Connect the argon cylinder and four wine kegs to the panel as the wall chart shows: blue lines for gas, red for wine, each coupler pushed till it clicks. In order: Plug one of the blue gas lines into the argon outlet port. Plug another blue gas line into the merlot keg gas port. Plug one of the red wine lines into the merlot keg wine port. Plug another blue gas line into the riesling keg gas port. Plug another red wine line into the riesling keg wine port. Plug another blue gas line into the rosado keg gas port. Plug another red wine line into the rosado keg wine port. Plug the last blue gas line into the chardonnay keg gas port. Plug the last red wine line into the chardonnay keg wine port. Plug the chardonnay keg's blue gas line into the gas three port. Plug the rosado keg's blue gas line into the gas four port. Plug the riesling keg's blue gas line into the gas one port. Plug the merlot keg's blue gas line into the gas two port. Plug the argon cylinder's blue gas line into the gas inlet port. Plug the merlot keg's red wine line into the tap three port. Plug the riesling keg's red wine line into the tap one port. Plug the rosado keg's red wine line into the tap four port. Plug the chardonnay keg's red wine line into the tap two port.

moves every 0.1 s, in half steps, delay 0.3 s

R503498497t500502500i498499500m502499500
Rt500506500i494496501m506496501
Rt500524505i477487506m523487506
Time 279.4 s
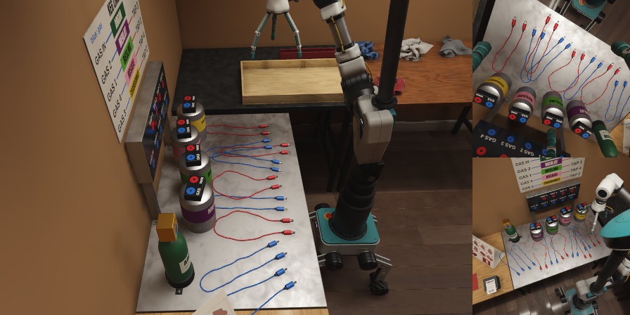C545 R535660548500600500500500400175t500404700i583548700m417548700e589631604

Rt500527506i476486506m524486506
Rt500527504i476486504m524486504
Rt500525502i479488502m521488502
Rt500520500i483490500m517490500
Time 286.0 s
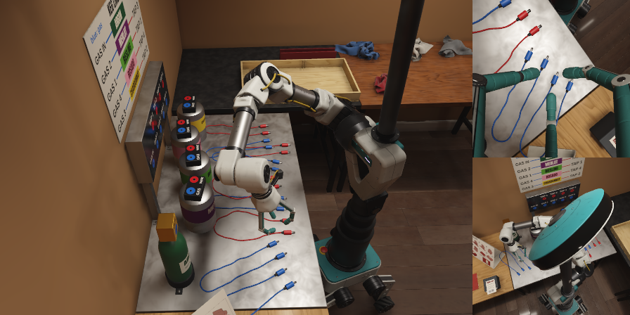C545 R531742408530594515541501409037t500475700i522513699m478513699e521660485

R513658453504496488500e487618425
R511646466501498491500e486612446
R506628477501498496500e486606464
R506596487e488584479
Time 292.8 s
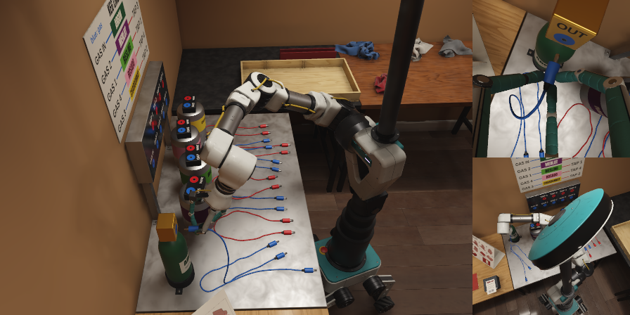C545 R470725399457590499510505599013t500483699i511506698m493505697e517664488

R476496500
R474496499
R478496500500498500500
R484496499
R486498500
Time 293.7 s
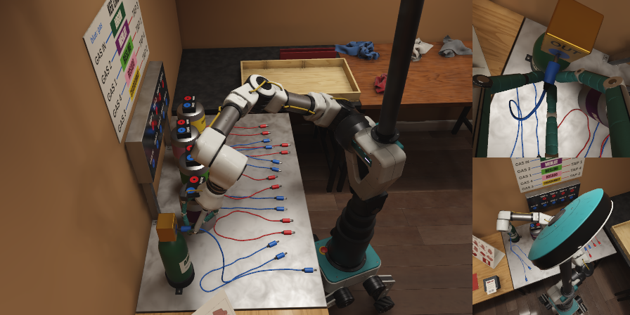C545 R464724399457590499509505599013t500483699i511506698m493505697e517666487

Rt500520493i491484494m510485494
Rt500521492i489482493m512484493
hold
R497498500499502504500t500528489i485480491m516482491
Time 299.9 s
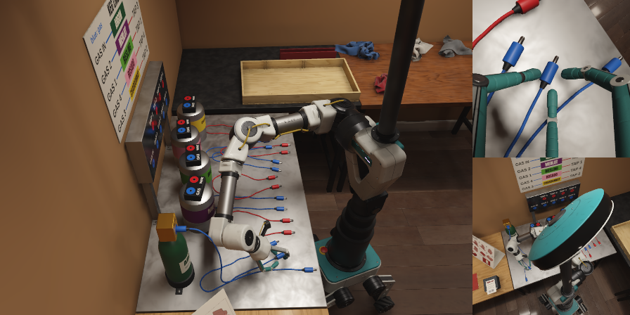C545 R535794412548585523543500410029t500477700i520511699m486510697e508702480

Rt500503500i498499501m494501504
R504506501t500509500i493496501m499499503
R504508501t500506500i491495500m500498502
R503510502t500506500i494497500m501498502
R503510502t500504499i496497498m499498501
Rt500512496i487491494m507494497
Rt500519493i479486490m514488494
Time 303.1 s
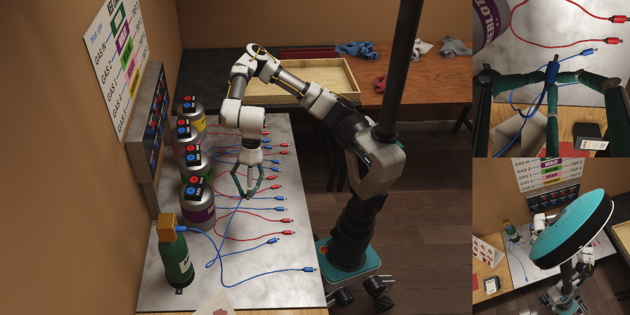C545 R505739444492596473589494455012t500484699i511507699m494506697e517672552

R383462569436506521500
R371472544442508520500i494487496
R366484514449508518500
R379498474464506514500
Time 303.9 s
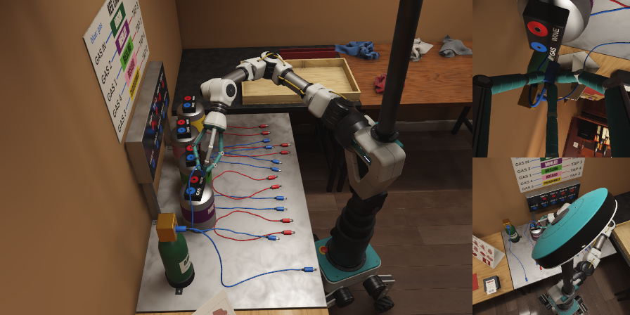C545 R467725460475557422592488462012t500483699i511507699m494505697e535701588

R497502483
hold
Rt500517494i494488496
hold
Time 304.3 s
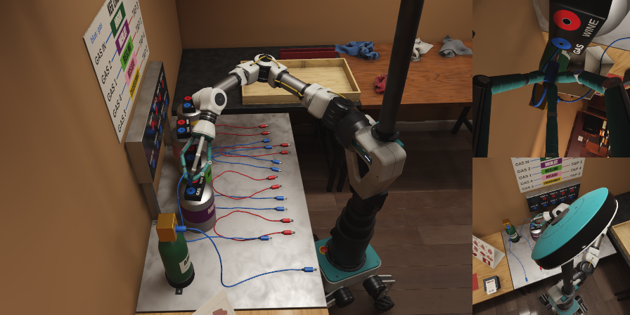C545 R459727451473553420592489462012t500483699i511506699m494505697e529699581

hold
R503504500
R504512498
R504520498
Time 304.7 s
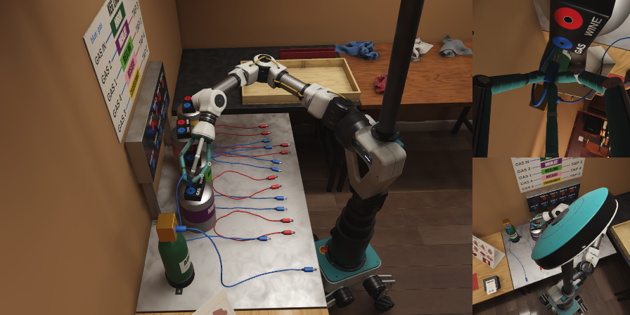C545 R459727450473553420592489462012t500483699i511506699m494505697e529699581

R504522498
R506520499
R506516499
R504516498
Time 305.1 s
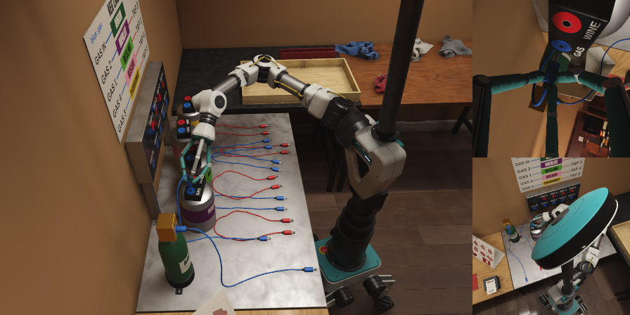C545 R459729450473553420592489462012t500483699i511506699m494505697e529700581

R504516498
R504514498
Rt500518494i493486496m505488496
R503506500501500498500t500519493i492485495m508486494
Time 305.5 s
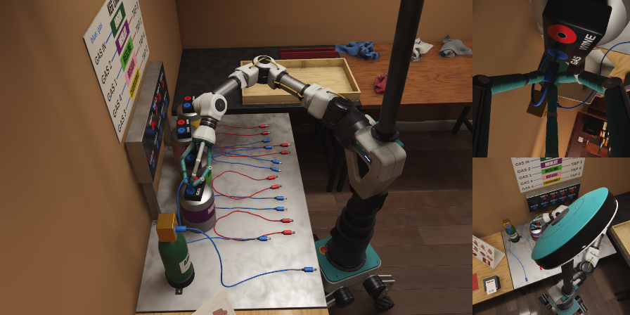C545 R459732451473553420592489462012t500483699i511506699m494505697e529701582

R501506498t500521492i490483494m510484493
Rt500522492i489482493m511484493
hold
Ri490482493
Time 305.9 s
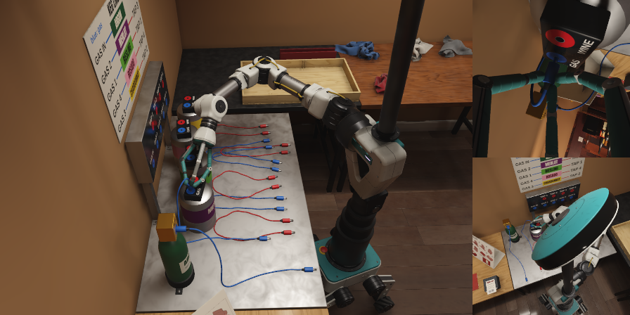C545 R459733451473553420592489462012t500483699i510507699m493505697e529702582

hold
hold
R502510497504500498500t500529488i487478491m514482491
R502514497508500496500t500534485i481475487m520479487
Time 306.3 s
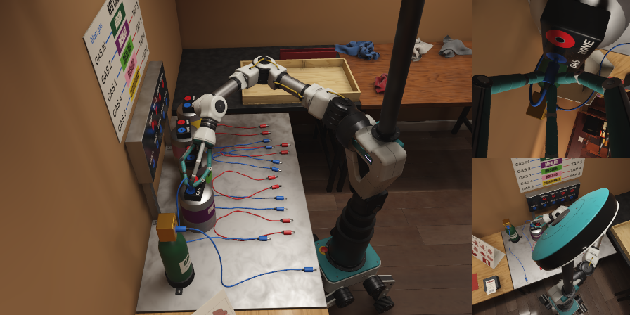C545 R459733451473553420592489462012t500483699i510507698m493505697e529702582

R502522497511500495500t500531487i480474487m521478487
R502528497512500494500
R501532498512500494500
R501538498
R501540498t500529489i469480483m528483485
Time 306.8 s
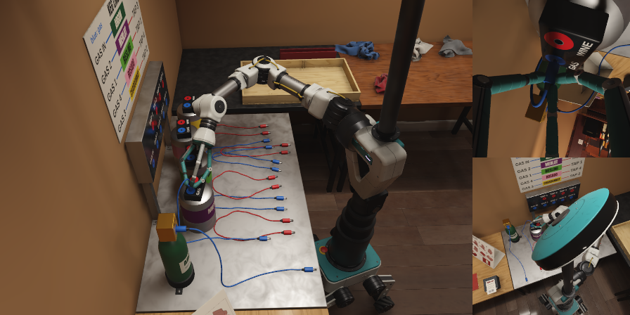C545 R459734450473555421591489461011t500484698i509507698m494505697e528701581

hold
hold
hold
hold
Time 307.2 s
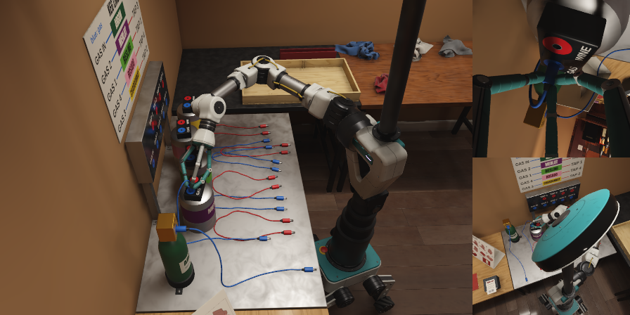C545 R459736450474558423591489461010t500484698i507508698m492505697e527700580

R504512498502500497500t500521492i480484488m523486489
R503496500500500500500t500507498i493494497m508495497
R503490500t500499500i501500500m500500501
R504488501t500499500m499500500
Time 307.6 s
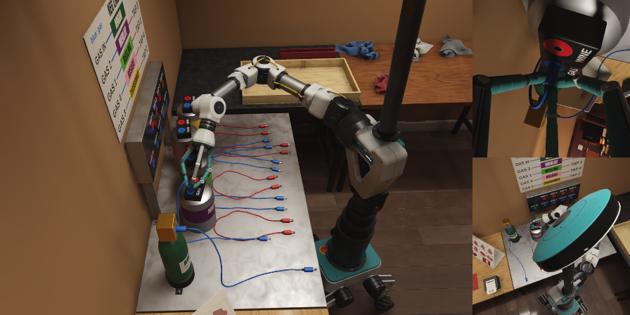C545 R458736451474558423591489461010t500485698i504509698m491507697e527701580

R510480510t500498500i502500500m498500500
R518468523t500498500i502500500m498500500
R544448538t500495500i507502500m494502500
R576432546t500495501i511503501m493503501
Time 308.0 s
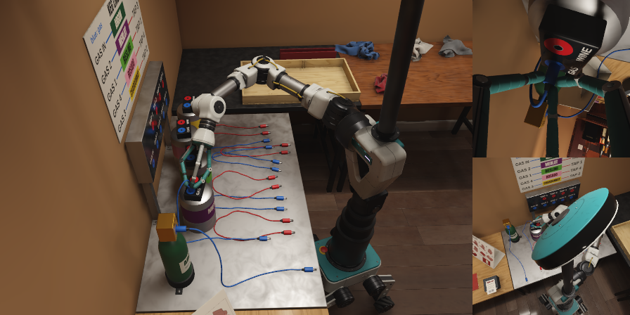C545 R458736451474558423591489461014t500483698i506510698m491508698e527701580

R613426527t500497501i510502501m493503501
R637428503500500500500i506500501m496502501
R637440479i503499501e538482526
R623456467m499500501
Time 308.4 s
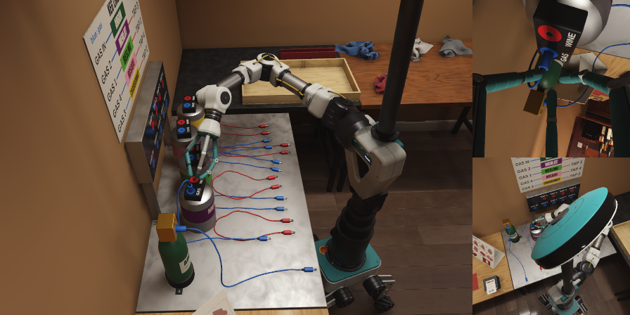C545 R468726457473558423591489460029t500477699i516512699m483511698e535700587

R595472466m499500501
R568482472
R540490481
hold
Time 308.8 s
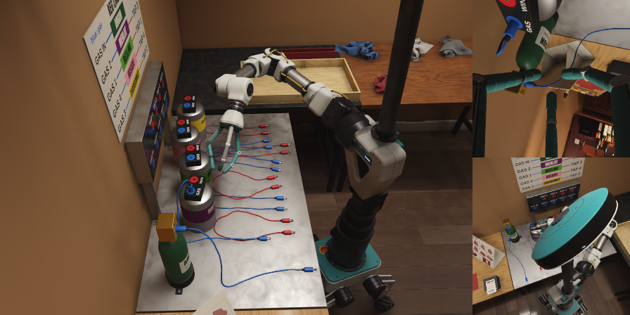C545 R488718454473557423591489460032t500478699i519512700m480512699e539696590

hold
hold
hold
B499499500
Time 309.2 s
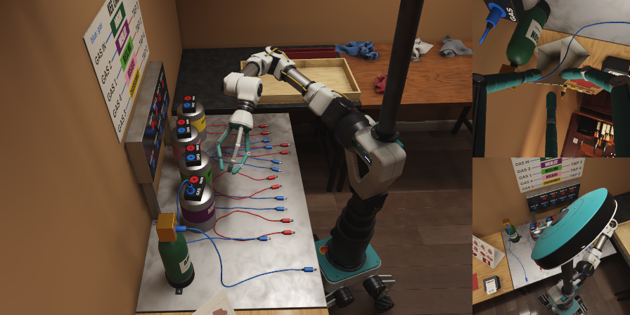C545 R492717451473558423591489460032t500477699i520512700m480512700e539695589

B495493500
B487481500
B478469500
B472460500
B470456499
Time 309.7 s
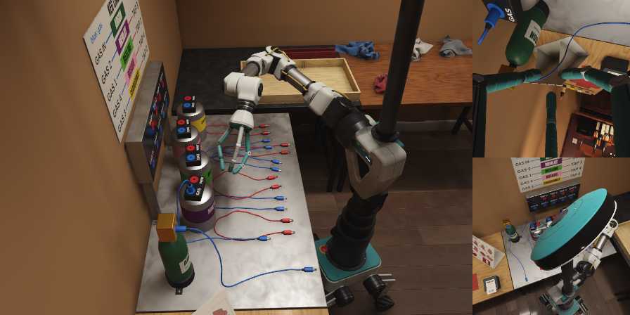C545 R494717454474558423591489460032t500477699i519512700m480512700e540695594

B471458499
B475465499
B482476500
B491489500
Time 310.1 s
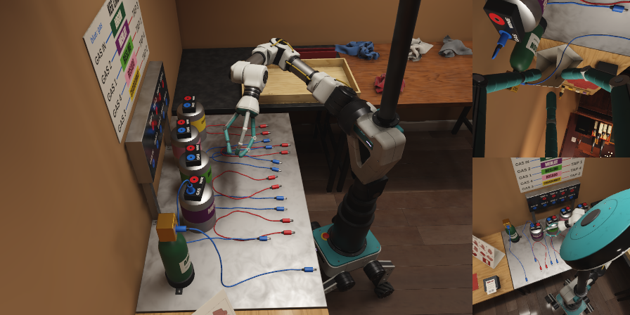C545 R499717478473557423591488460032t500477699i519512700m480512700e547696616

hold
hold
hold
hold
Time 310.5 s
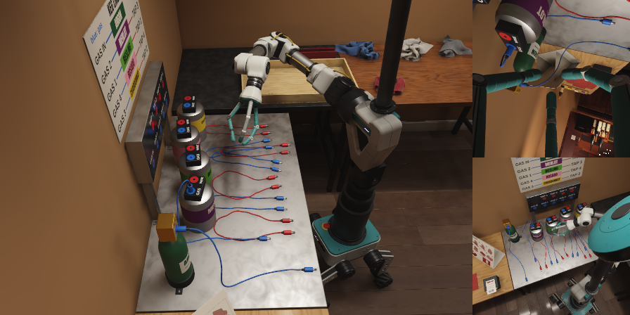C545 R501717486473557423591488460032t500477699i520512700m480512700e547694622

hold
hold
hold
hold
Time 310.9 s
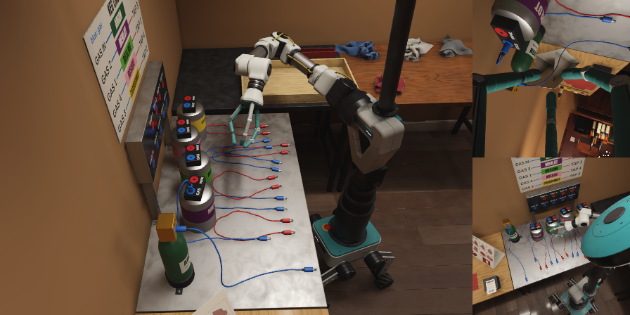C545 R502717484473558423591489460032t500477699i519512700m480512700e548695623

hold
R512502486501500498500t500498501i501500500m499501500
R524510473502502494500t500497501i502501500m498501500
R544522448508504479500t500498500
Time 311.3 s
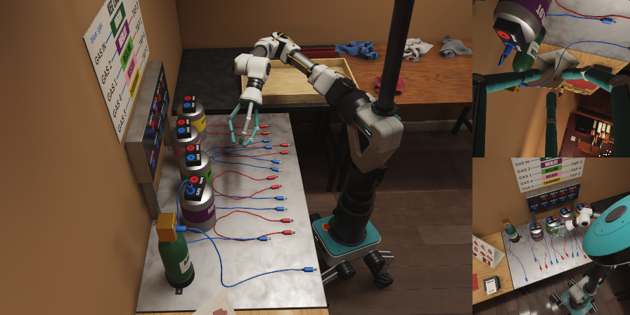C545 R502717486473558423591488460032t500477699i519512700m480512700e548695623

R563532424513508460500
R575544406521514442500
R580554395528518429500e418428377
R581562393537524423500
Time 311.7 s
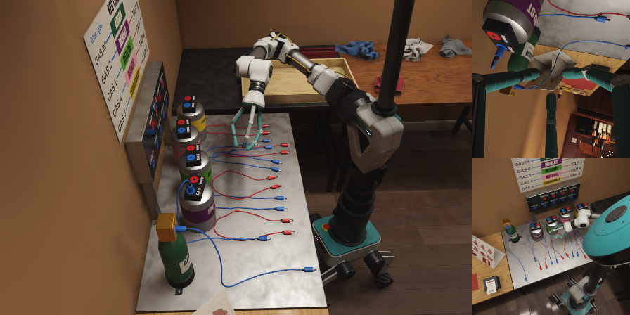C545 R506720481476561424590483459037t500475700i521512700m479513700e546693621

R581570393542528422500
R579578397545532424500
R574588400550534428500
R568596406552534432500
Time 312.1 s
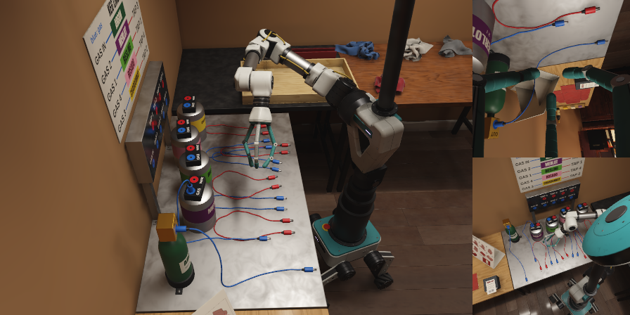C545 R521731463499579439570457443037t500475699i521512700m478513700e529679595

R564604411557536435500
R557616418561538440500
R551624426565538445500
R542634436568536452500
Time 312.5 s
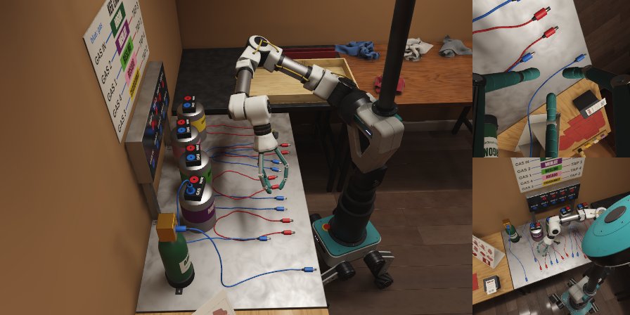C545 R533747449524589461538455419037t500475699i521512700m478513700e519676566

R534638448569534458500
R525634461558528470500
R518620474541520480500e504572396
R512592486524512490500e503556439
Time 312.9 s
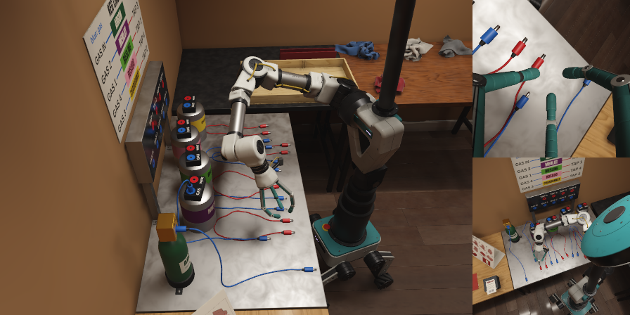C545 R541768440545588488510482402037t500475699i521512700m478513700e515684536

R508564496
R504536498
hold
R503506500
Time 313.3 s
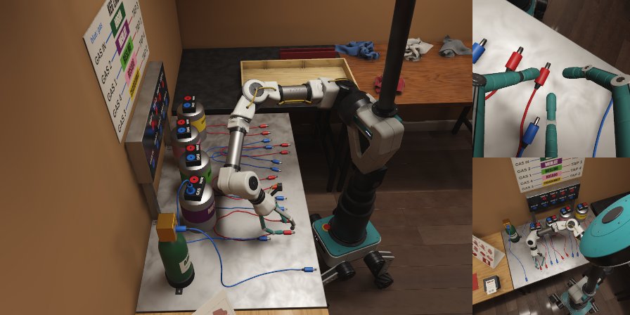C545 R544784438553585500500500400037t500475699i521512700m478513700e515693524

hold
hold
hold
hold
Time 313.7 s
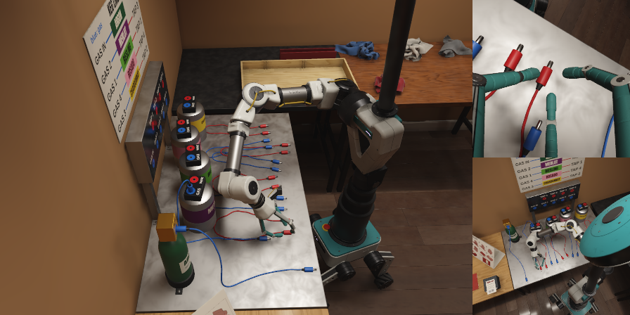C545 R544787438553585500500500400037t500475699i521512700m478513700e515696522

hold
R500498500
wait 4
R503506500t500502500i496498499m503498499
R501516498t500507498i490494497m509495497
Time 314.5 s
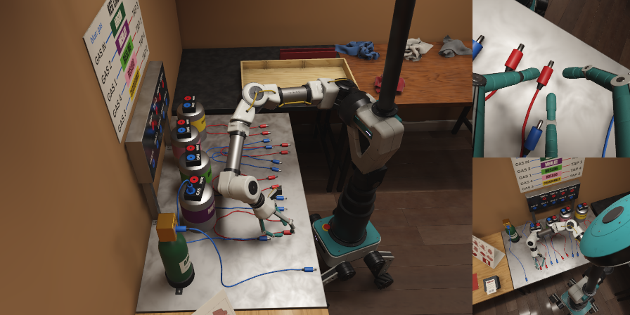C545 R544787438553585500500500400037t500475699i521512700m478513700e515696522

R501526498t500502499i497498499m503498499
R501532498t500499501i503502501m498501501
R503530500
R503526500
R503516500
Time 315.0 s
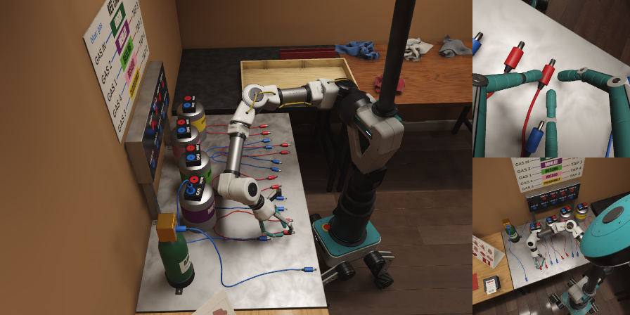C545 R543790438553585500500500400026t500479698i516509698m484509698e515697522

Rm497501501
hold
Rm492502503
Rm491502503
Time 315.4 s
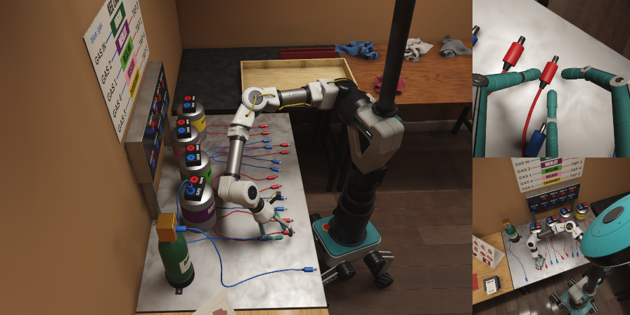C545 R543794438553585500500500400030t500477700i520512700m485510698e515699521

Rm490503504
Rt500503500i498498500m495500503
R502506501t500509500i493496500m502497503
R502508501t500506500i491495500m500498502
